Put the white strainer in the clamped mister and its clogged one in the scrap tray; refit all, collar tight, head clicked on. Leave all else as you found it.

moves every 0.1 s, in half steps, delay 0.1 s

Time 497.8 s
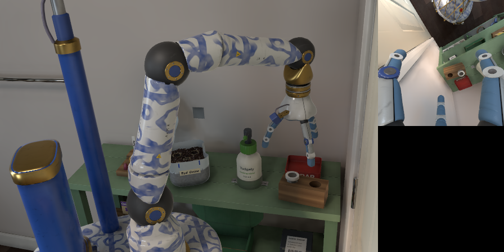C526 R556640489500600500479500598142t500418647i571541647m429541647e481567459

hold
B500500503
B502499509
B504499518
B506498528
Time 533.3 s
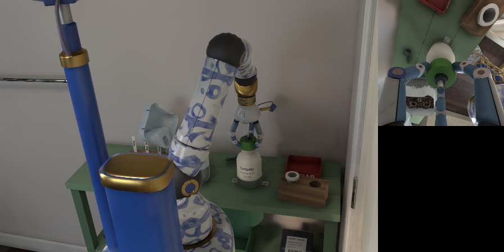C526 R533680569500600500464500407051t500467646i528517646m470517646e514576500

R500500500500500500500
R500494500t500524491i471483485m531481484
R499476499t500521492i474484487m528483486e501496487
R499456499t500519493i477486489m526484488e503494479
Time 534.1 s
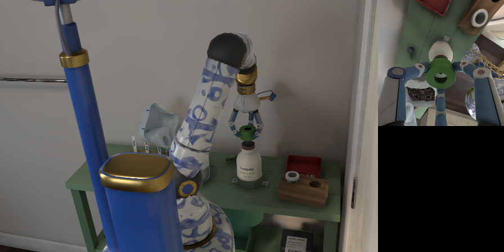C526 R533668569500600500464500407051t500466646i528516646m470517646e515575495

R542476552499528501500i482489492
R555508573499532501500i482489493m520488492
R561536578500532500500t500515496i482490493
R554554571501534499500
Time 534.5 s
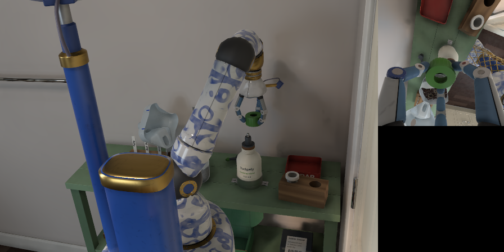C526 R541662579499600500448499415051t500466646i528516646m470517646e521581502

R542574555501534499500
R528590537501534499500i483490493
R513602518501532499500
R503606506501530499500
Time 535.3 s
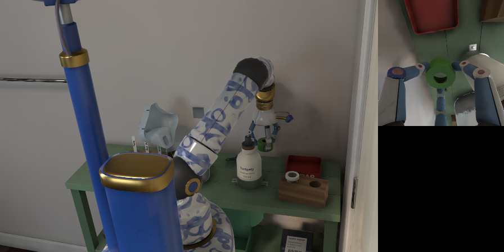C526 R550702592499600499414499449051t500466646i528516646m470516646e532603522

R500568500
R499550499
R500536497
R500524500
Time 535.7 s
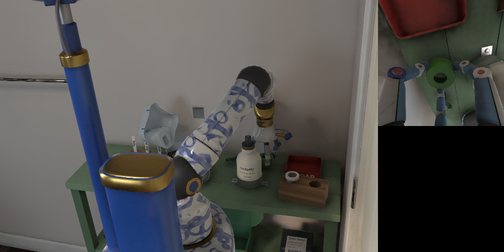C526 R550715592500600499413499451051t500466646i528516646m470516646e534608525

R500512500
hold
hold
Rt500511497i488493496m513492496
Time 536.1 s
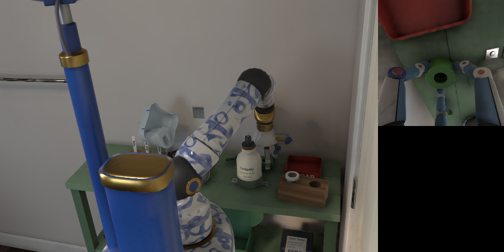C526 R550718592500600500413500451052t500466646i529516646m470517646e534610526

R500500500500498500500t500503499i496498499m504497499
Rt500499500i501500500m499500500
R500500500500500500500t500499500i501500500m499500500
R500498500t500498500i501501500m499501500
R500492500t500498500i502501500m498501500
R499476499t500494500i506504500m495503500
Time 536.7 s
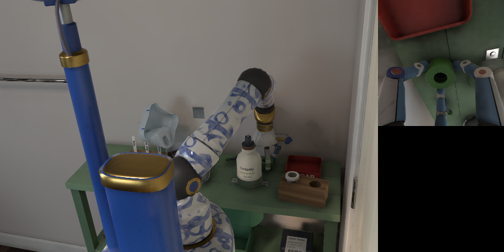C526 R550718592500600500413500451056t500463646i531517646m468518647e534609526

R499454499t500495500
R500428500500506500500t500497500
R500410500500512500500
R500398500499516501500
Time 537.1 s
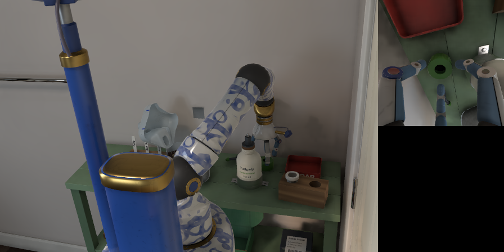C526 R550708592500600500412500452067t500458646i536520646m464520647e532604523

R500396500499520501500
R497396497500522500500
R493396490500522500500
R481404474499522501500
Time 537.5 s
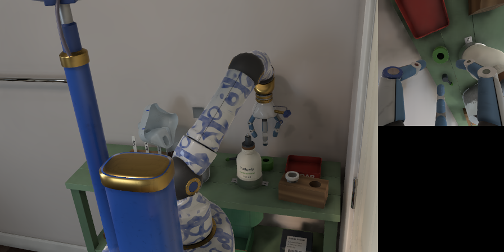C526 R550686592500600500406501465068t500458646i536521646m464520646e527594518

R467414459499522501500
R454430444499522501500
R445444433499522501500
R442460427499522501500
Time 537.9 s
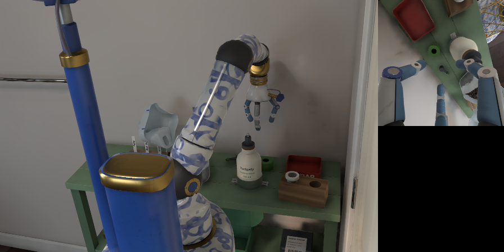C526 R544668584500600501402500481068t500458646i536521646m464520646e519582509

R445476430499522501500
R463502452499518501500
R479522475499514501500
R494520492
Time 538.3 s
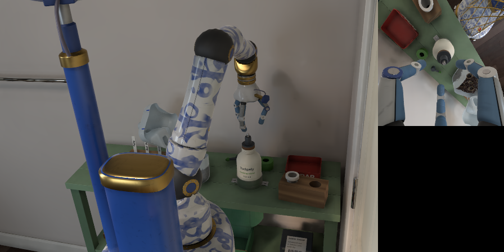C526 R533662570500600501400500496068t500458646i536521646m464520646e507572498

R498508496
hold
hold
R500512500t500502500i498499500m503499500
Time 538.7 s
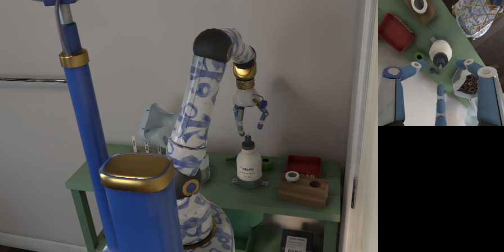C526 R532665569500600500400500499068t500458646i536521646m464520646e506572497

R500526500t500508500i493496500m507496500
R501538501t500511500i490494500m510495500
R503544500t500504499i495497499m505497499
R501538499t500501500i499500500m501500500
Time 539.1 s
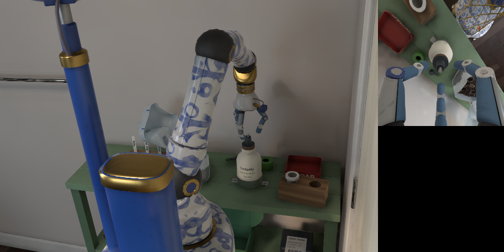C526 R532671569500600500400500499051t500467646i529517646m471517647e509574500

R500528500t500503500i497499500m503499500
R500514500t500505500i494497499m506497499
Rt500500501i499500500m501499500
Rt500501500i498499500m502499500
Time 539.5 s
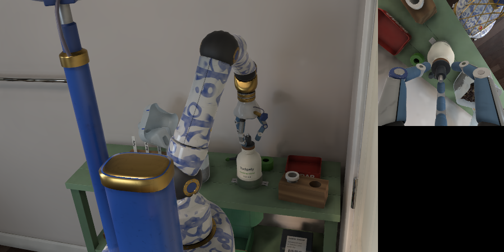C526 R532676569500600500400500499046t500469646i527516646m474516646e510574501

Rt500507498i492495498m509495497
Rt500504500i498498501m502499501
Rt500507501i495497501m505497501
Rt500509502i492496502m507496502
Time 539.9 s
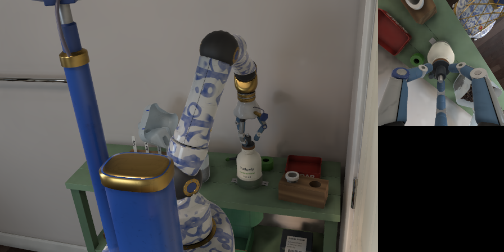C526 R532676569500600500400500499034t500474645i521512645m479512645e510574501

Rt500511500i490495500m510494500
Rt500502499i498499499m502498499
Rt500506498i493496497m507496497
Rt500510496i489493494m511493494
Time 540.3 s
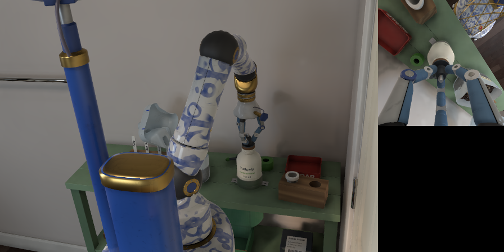C526 R532676569500600500400500499021t500481647i516509646m484509647e510574501

Rt500512495i486492493m514492493
R500496500
R500478500
R500458500
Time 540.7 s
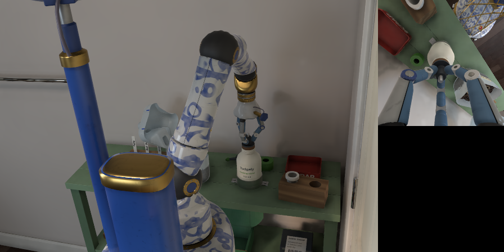C526 R532676569500600500400500499017t500484646i514509646m486508646e510574501

R500438500
R500426500
R504420496
R512424490
